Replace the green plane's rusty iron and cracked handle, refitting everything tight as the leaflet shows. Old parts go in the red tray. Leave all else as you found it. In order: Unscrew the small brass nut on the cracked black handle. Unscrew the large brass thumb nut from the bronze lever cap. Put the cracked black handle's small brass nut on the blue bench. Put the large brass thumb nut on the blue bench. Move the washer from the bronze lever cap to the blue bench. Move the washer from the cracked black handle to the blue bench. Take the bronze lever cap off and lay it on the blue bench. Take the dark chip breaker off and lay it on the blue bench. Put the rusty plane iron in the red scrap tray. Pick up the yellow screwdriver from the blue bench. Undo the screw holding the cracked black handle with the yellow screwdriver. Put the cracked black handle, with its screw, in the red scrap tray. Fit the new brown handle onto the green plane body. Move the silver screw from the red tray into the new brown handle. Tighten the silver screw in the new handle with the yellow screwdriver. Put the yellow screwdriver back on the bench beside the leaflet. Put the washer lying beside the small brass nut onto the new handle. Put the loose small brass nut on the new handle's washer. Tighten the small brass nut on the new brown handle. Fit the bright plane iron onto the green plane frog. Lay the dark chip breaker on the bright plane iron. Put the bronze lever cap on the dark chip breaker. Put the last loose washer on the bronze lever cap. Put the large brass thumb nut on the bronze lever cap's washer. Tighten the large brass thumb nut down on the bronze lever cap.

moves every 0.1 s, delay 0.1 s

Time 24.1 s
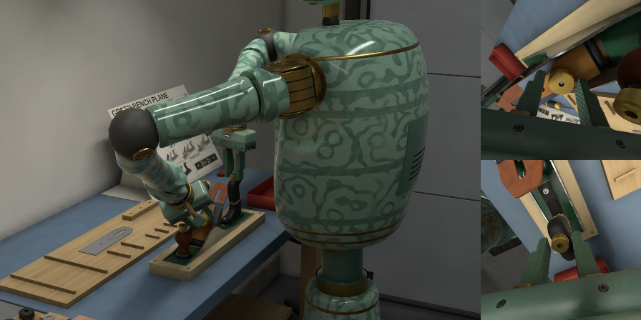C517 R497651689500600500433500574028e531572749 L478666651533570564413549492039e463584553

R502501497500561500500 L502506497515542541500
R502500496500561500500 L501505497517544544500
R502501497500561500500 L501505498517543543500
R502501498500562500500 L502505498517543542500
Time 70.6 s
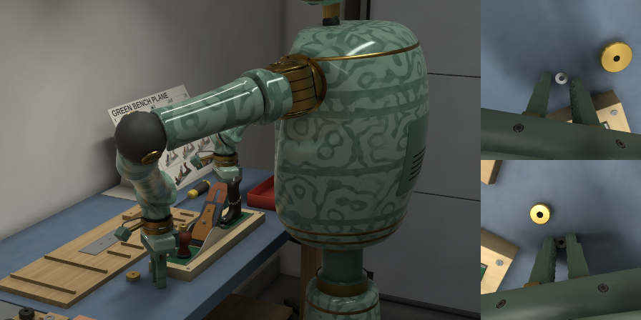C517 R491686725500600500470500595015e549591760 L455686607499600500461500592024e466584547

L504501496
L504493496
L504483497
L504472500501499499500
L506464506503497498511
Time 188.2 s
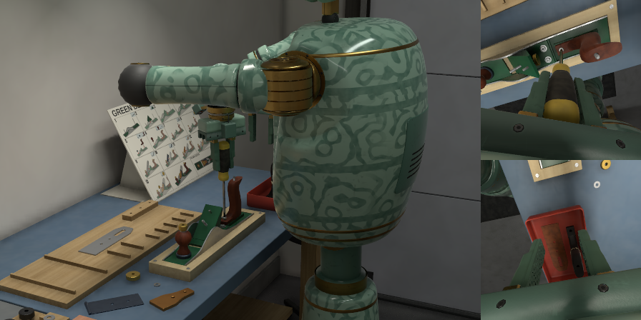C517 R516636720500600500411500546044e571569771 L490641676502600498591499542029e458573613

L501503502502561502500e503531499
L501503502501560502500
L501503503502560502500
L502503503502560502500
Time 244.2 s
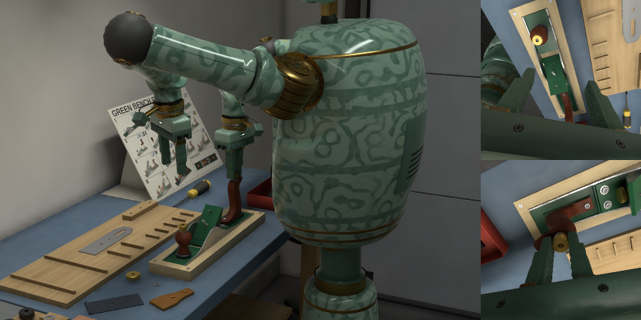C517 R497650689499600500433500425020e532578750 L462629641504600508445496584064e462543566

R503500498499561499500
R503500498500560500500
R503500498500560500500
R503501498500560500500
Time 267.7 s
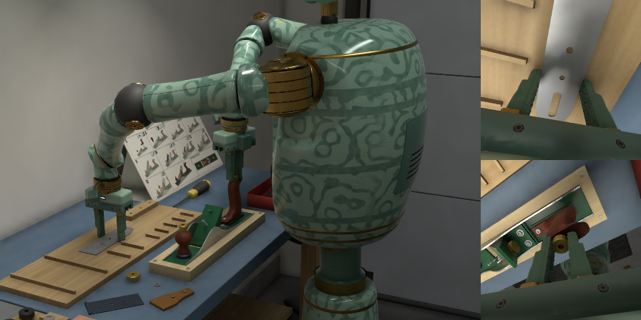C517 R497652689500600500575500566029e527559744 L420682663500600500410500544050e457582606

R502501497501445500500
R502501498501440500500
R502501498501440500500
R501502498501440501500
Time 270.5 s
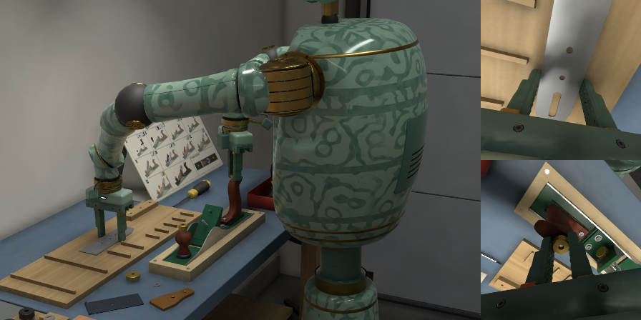C517 R498652689499600500533500406019e534584751 L420682663500600500410500544050e457582606

R501501498499561500500
R501501498499562500500
R501501498500562499500
R502501498500559499500
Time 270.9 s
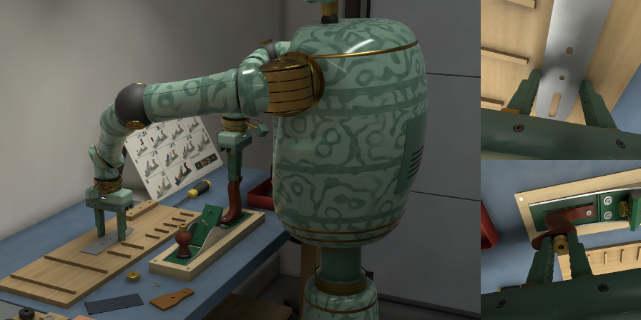C517 R497652689499600500449499414019e533579750 L420682663500600500410500544050e457582606

R502501499500491500500 L554505507499512493500
hold
L554505507
hold
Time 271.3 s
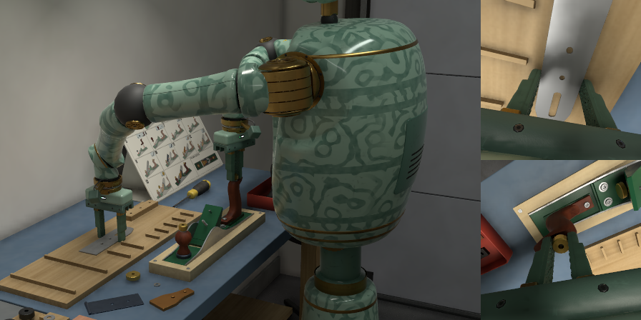C517 R497652689500600499437500423019e532578750 L420682663500600500410500544050e457582606

R503500499501499501500
R503500499501501501500
R503501499501510501500
R503501499501520500500
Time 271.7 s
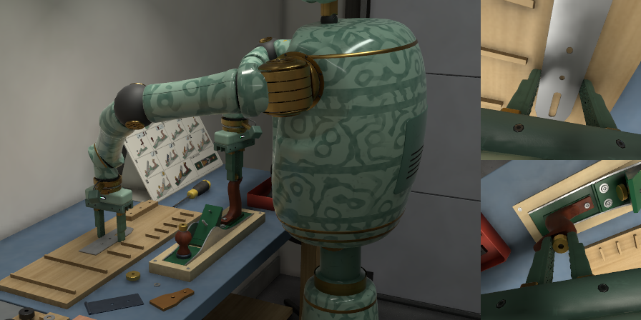C517 R497652689499600500436499423019e532578750 L420682663500600500410500544050e457582606

R503501499500526500500
R503501499500526500500
R503501499500518500500
hold
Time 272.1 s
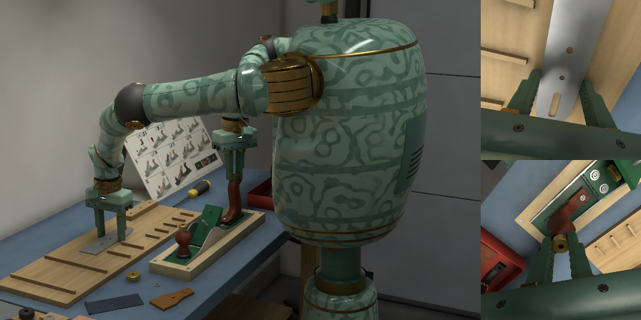C517 R497652689499600500415499447019e532576750 L420682663500600500410500544050e457582606

hold
hold
R503500499500500500500 L554505506499511493500
hold
hold
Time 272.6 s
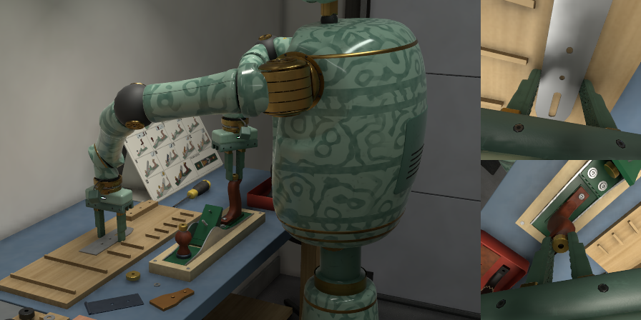C517 R497652689499600499414499449019e532576750 L420682663500600500410500544050e457582606

hold
R503500499501501500512 L553496506
L552486505499511493500
L552471504501510493500
R503500498 L557463503503509493500
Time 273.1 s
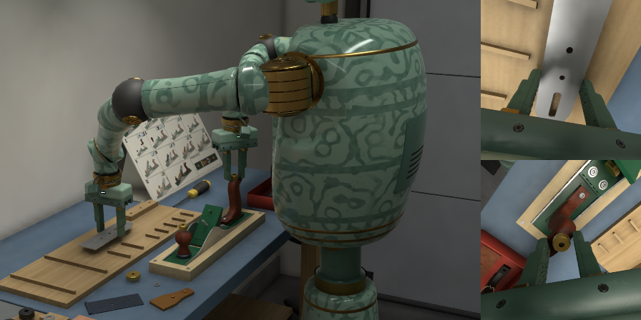C517 R497652689499600500414499450031e532576750 L420677663500600500410500543050e456579604

R503493497501501500500 L568461503509509491500
R503486498501503500500 L580466504515508488500
R504481505501510500500 L586471505518507487500
R506481517500519500540 L586473505520506487500
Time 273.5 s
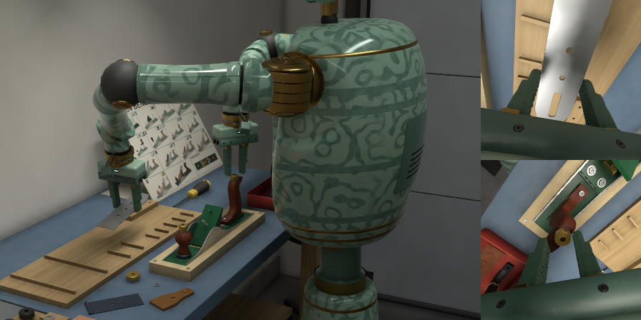C517 R498648690499600500412499452031e532573751 L433661664507598518410498543050e454568591

R510486532500533500540 L584473505521505488500
R513492544500545500534 L578475503521505489500
R515496547500547499500 L571482497520505492500
R515497543500543499500 L564492489519504496500
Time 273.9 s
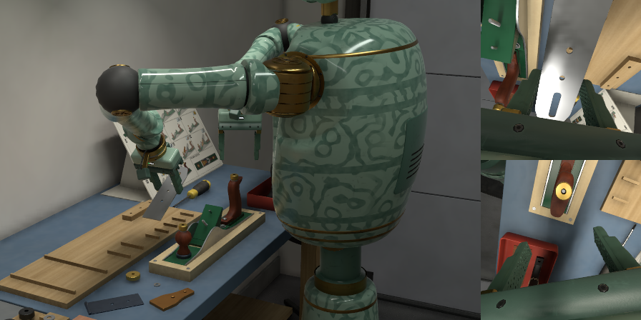C517 R501642705499600500400499503080e543566759 L460650666523586546410500544050e455568573

R514498531500532499500 L556503483515502498500
R511499519501521499500 L546512481512502500500
R508500508501510499500 L527519485507501503500
L510522492
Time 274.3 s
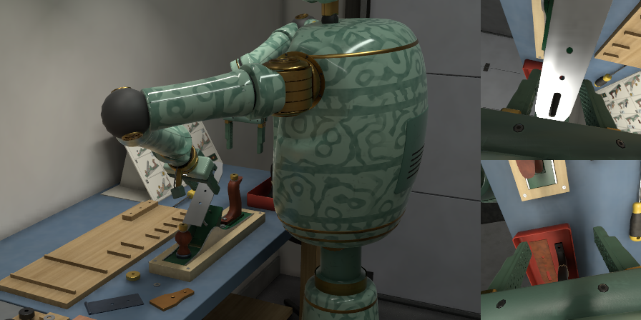C517 R504641718499600500410500544080e558564767 L481650660533571562412500547050e459576558

L503516497
L502509500
hold
hold
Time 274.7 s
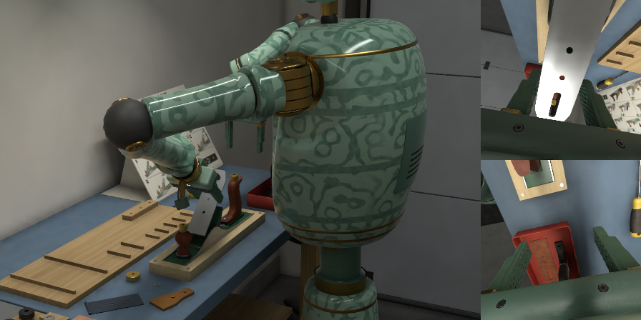C517 R504641719500600500411500545080e559564767 L482654659533571563411500546050e460580556

hold
hold
L502505500
L501506500
hold
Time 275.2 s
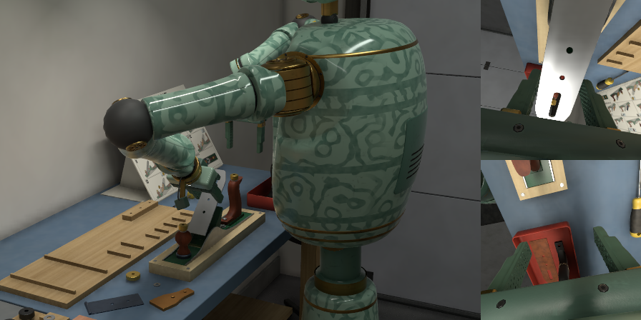C517 R504641718500600500411500545080e559564767 L482654659533571563411500546050e460580556

hold
hold
L500509496500502507500
L498514494501503506500
L498516494
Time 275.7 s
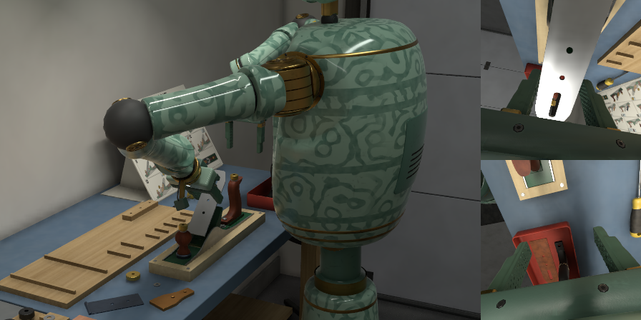C517 R504641718500600500411500545080e559564767 L482655658533571563412500547050e460580556

L500515497
L502513501
L504511504
hold
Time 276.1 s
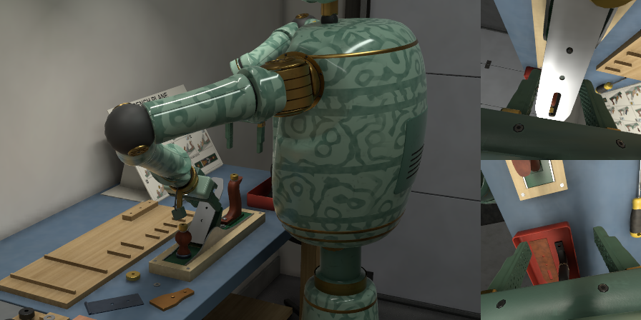C517 R504641718500600500411500545080e559564767 L481659657534569563412501547050e460582556

hold
L502505499
hold
hold
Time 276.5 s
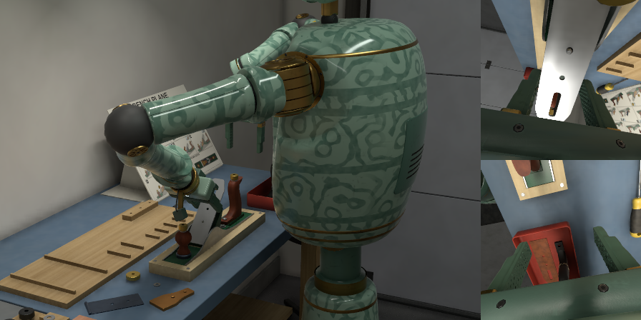C517 R504641718500600500411500545080e559564767 L481660658534569563412501547050e460583557

R505501496 L503509503
L505513507e494516524
L506515508e494517526
L506513506e495515524
